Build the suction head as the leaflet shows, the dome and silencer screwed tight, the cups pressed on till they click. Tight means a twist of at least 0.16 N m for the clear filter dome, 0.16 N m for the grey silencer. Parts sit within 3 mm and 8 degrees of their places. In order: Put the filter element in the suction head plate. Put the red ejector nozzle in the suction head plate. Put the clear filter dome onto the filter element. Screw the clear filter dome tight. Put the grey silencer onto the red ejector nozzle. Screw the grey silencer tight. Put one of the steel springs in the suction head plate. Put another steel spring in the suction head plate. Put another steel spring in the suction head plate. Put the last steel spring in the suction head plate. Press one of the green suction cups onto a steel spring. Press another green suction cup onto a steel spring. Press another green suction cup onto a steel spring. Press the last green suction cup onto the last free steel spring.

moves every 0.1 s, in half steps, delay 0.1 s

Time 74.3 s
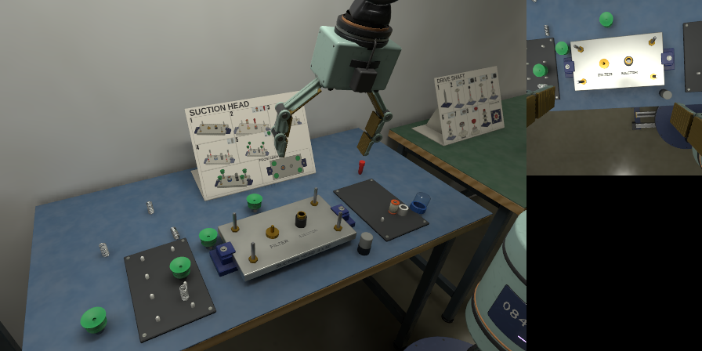C536 R531591401485599509597512523176e631431376

hold
B497500500
B489500501
B478500501
B466500502
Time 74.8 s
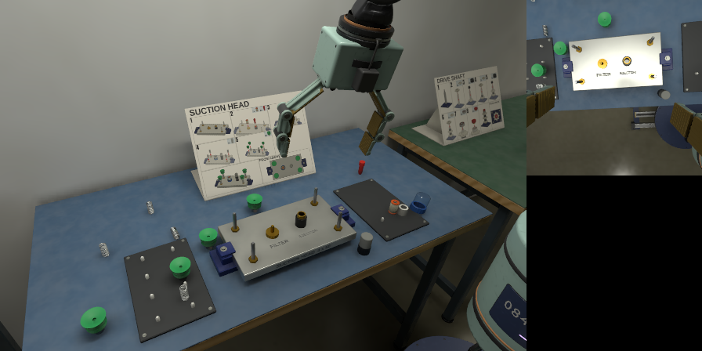C536 R534591402486599510597511523176e634431378

B456501503
B448501503
B442500503
B438501504
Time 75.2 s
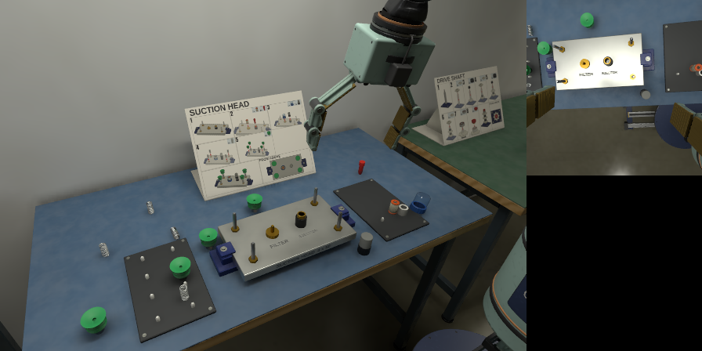C536 R553591410486599510596512524176e653431387

B436502504
B436501504
B438501504
B442502504
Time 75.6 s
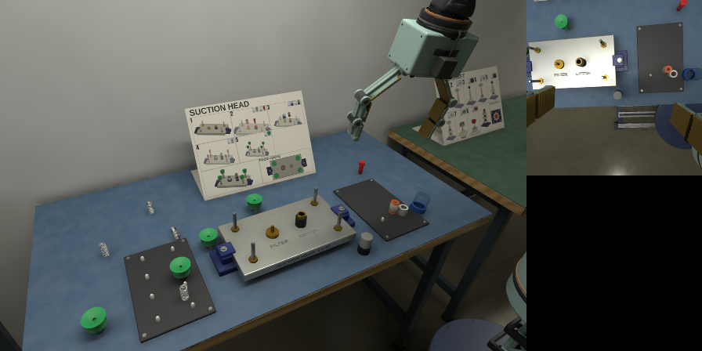C536 R577591420485599509596512525176e678431398

B448502503
B456501502
B465501502
B475501502
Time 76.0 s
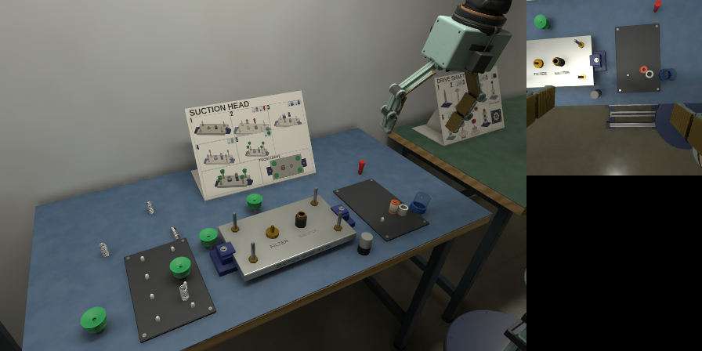C536 R594591427485598509596513526176e695430406

B487501501
hold
hold
hold
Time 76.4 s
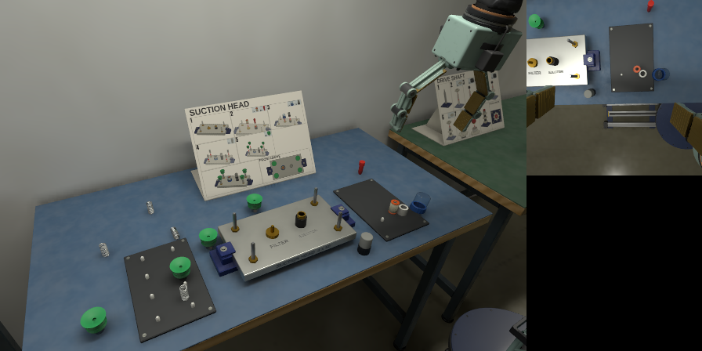C536 R597591428485598509596512526176e698430407

hold
hold
hold
hold
hold
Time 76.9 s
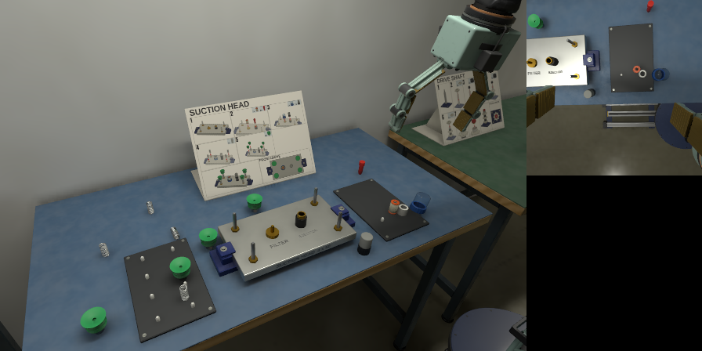C536 R597591428485598509596512526176e698431407

hold
R500504500
R500512500e500512500
R500526500e502526500
R500538500e502540500
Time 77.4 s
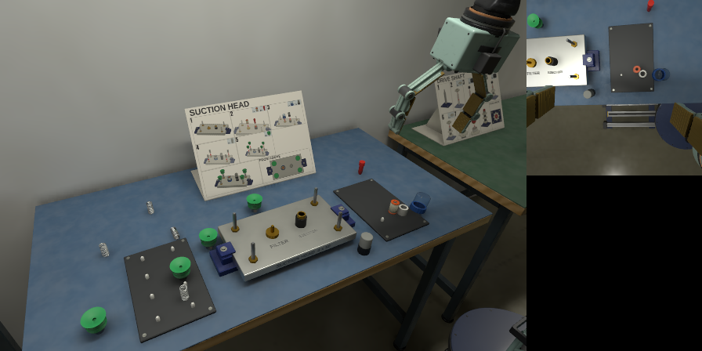C536 R597593428485599509596512526176e698431407

R500548500e498544500
R500554500e494546501
R500552500e494544501
R500542500e500542500
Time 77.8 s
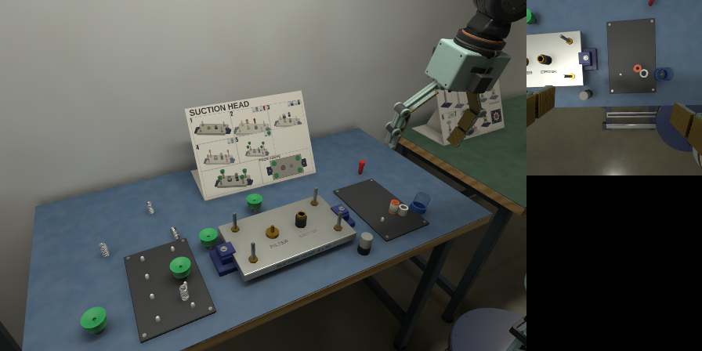C536 R597605428485599509596512526176e697443407

R500538500e504540499
R500540500e502542500
R500542500e502542500
R500542500e502542500
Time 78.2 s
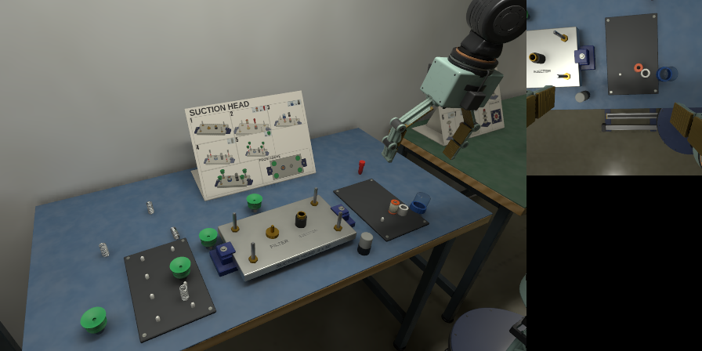C536 R597613428485599509596512526176e697451407

R500542500e500542500
R500540500e502542500
R500540500e502542500
R502542500e500542500
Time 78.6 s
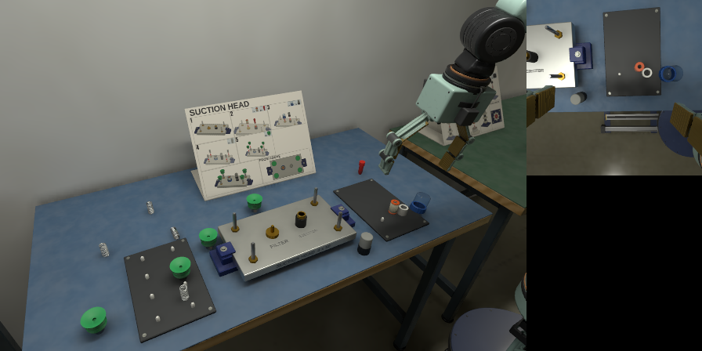C536 R597621428485599509596512526176e697458407

R500542500e502540500
R500530500e508540499
R500514500e510526498
hold
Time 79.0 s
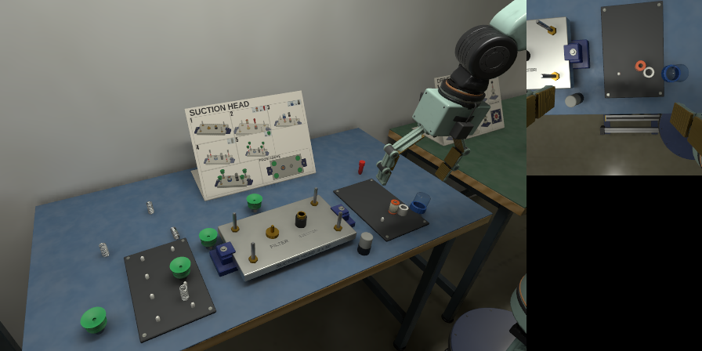C536 R597628428485599509596512526176e697467407

hold
hold
hold
R500504502502500500460
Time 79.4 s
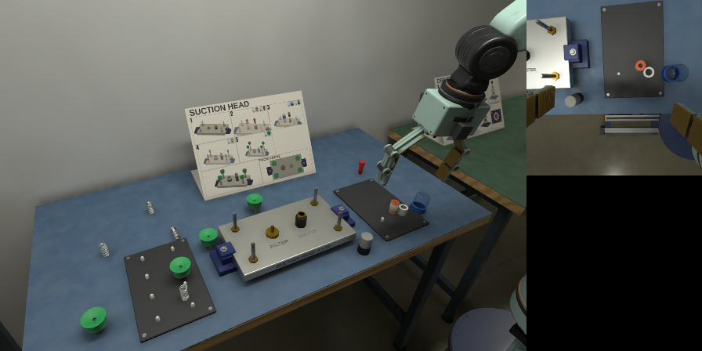C536 R597628428485599509596512526176e698468407

R506518509508502501460
R509532517517502503460
R512534518525504503460
R509526515529504503460
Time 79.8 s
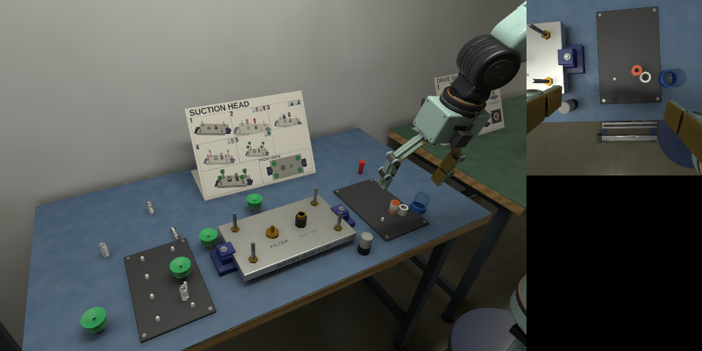C536 R598633431485597516596511526153e696468406

R506524513531504504460
R509524515533504504460
R509524515535504504460
R507526515537504503460
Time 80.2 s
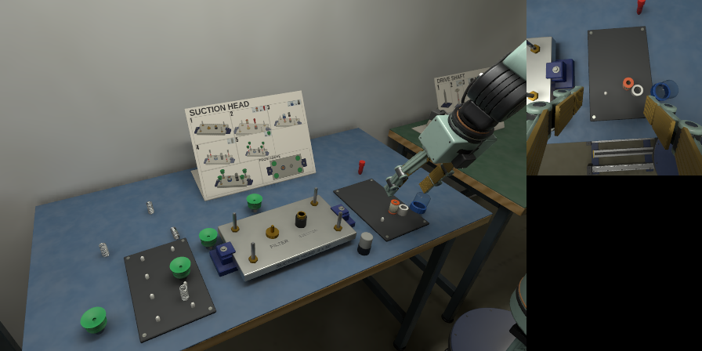C536 R601638434483591537597508525095e691470402

R507530517540504505461
R508530519542504504500
R510532519543502504500
R508532519543502504500
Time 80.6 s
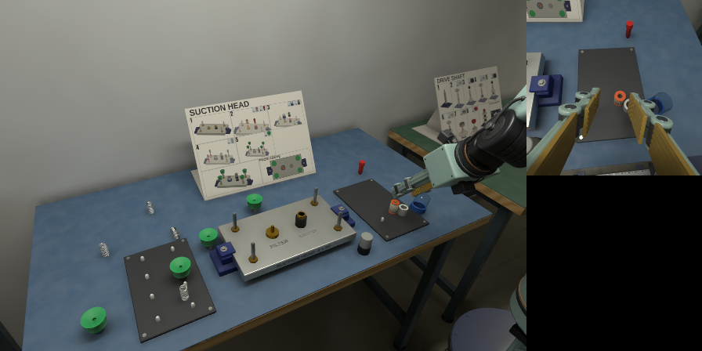C536 R603645438482575564597503524049e672477392

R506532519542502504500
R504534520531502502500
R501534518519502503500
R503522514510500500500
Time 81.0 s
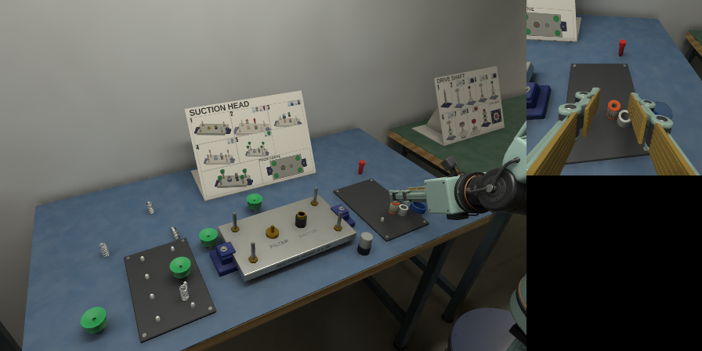C536 R603652442481560578597501523049e652488383

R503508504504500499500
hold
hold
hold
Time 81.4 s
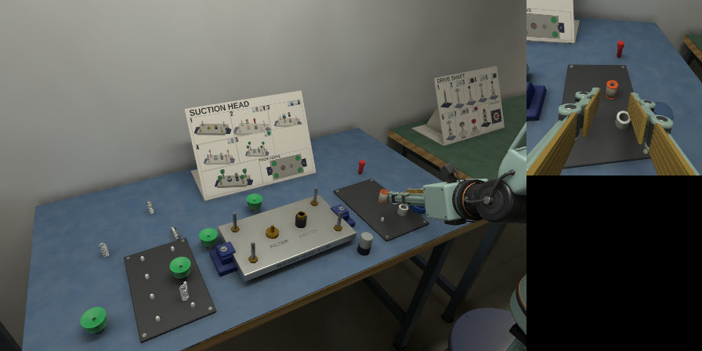C536 R604653443481558579597500523049e650490382

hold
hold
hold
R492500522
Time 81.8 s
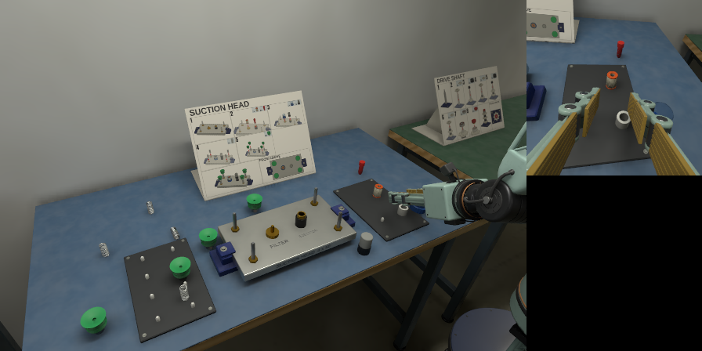C536 R604653443481558579597500523049e650490382

R484500546
R474502570
R474502578502498502500
R478510569502498502500
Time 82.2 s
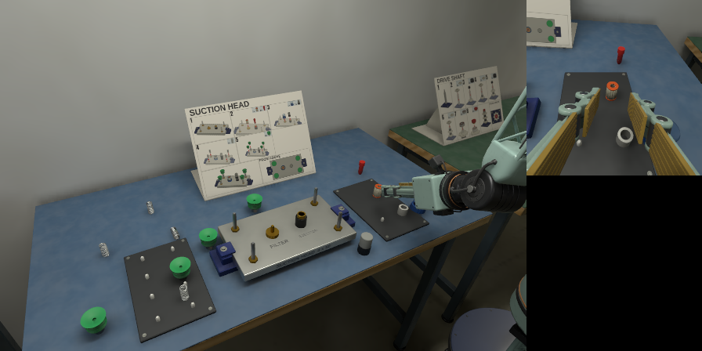C536 R600653453482558579597499523049e648490389

R486516545
R491512520
hold
hold
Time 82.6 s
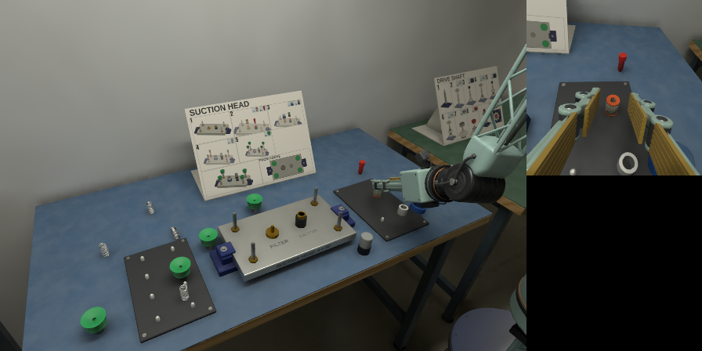C536 R597656462481558579597500523049e644493396

R500500500
hold
R499508504
R498518511
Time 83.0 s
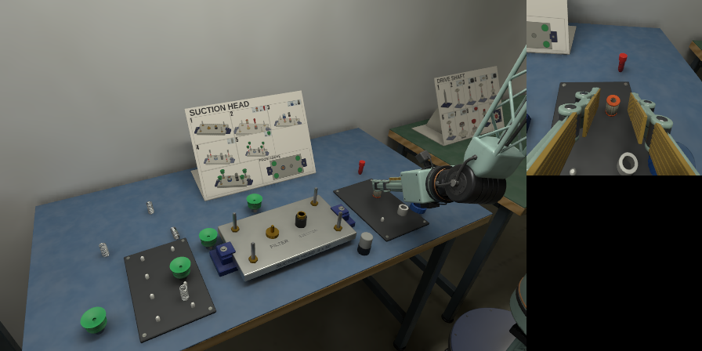C536 R597656462481558579597500524049e643493396

R495530517
R494536521
R494534521
R497528517
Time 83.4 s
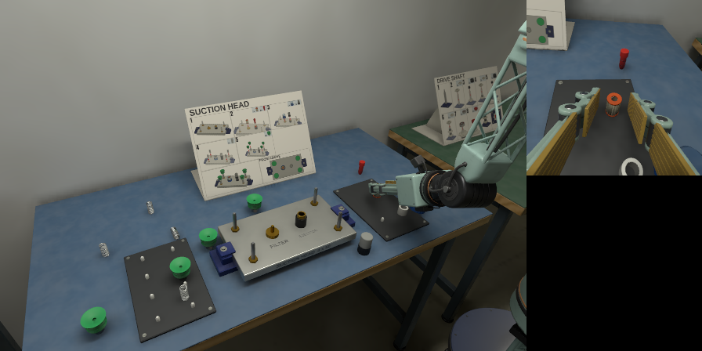C536 R596662465481558580597500523049e637497398

R498516509
hold
R500500502
R500500500500500500465
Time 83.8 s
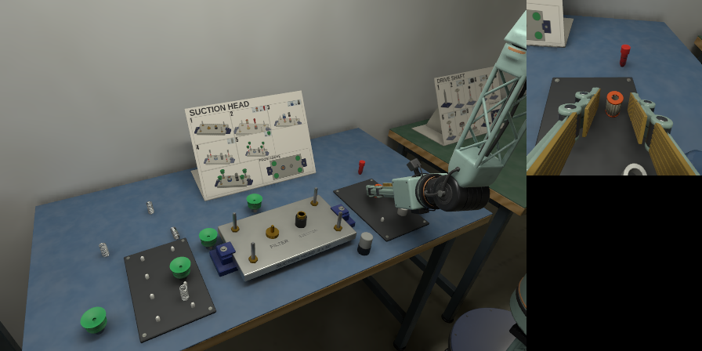C536 R596665467481557580597500524049e633501400

R500500500
hold
hold
hold
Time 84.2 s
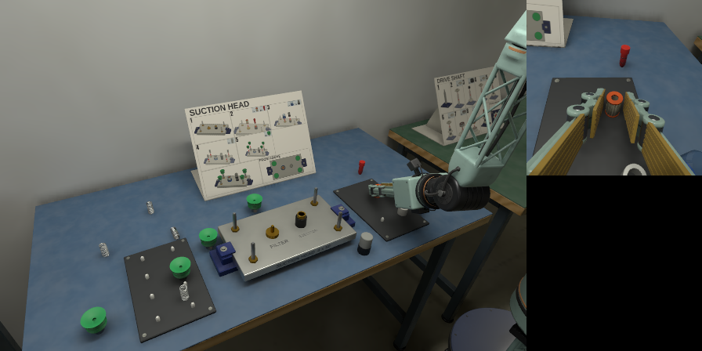C536 R596665467481557580597500523026e633501400

hold
hold
hold
R498478500
R493456495
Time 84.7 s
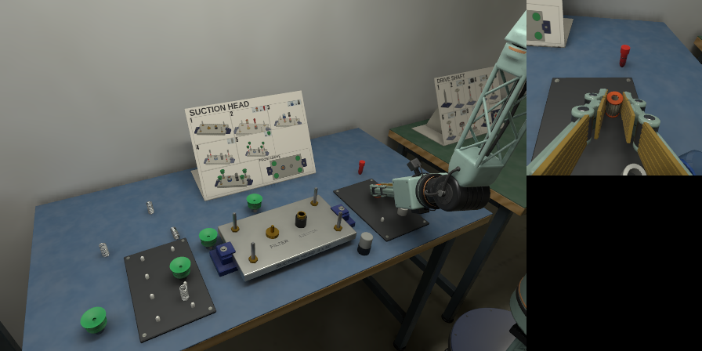C536 R596665467481557580597500523024e633500400

R470442481498496500500
R440444464500492500500
R420454452502486500500
R411466445502480502500
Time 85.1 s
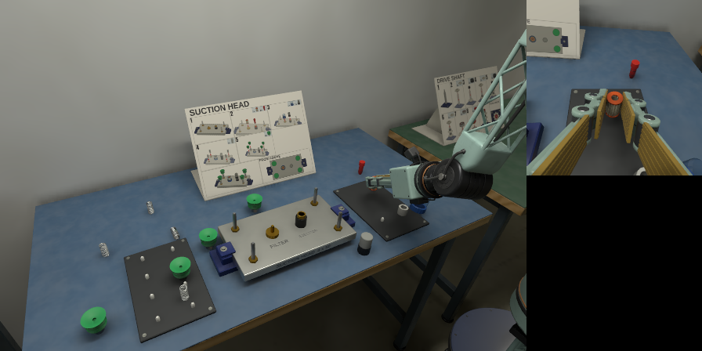C536 R588653462478558579596499527024e643493398

R406474444500474502500
R404478443500470502500
R402480443499468504500
R404480443499468504500
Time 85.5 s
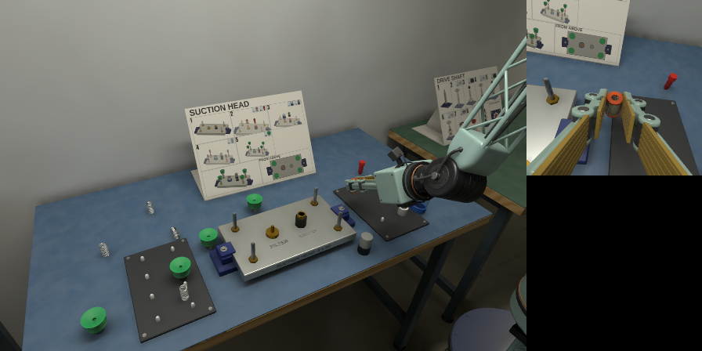C536 R565648449464557574589499545024e645492392

R406478442498468502500
R404478441498468502500
R404480443498468502500
R404480443499468504500
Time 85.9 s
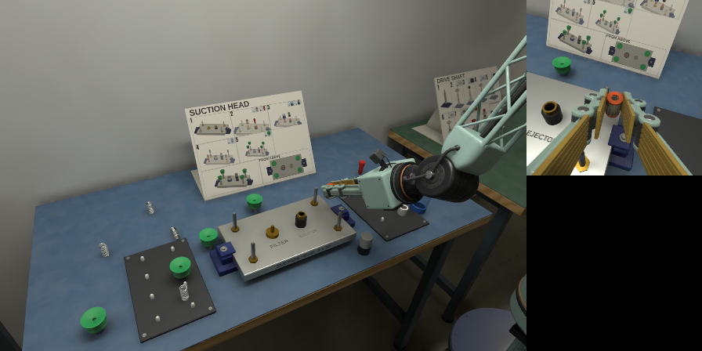C536 R548644438452558566580498560024e646492390

R404480443499466504500
R404480441498466502500
R404482443498470502500
R404486441496472503500
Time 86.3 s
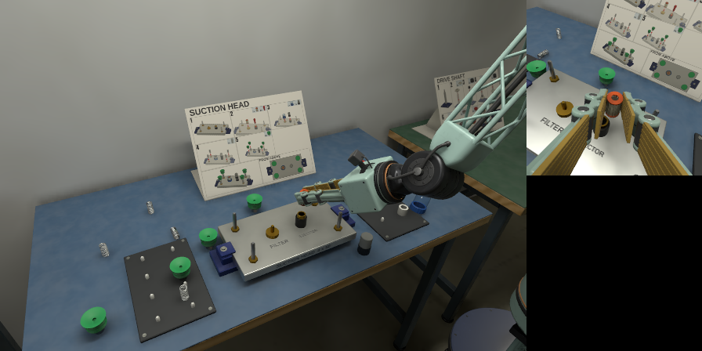C536 R527639426440558555566498575024e644493388

R408502444497478505500
R420520452499484504500
R447534469501490504500
R479540488
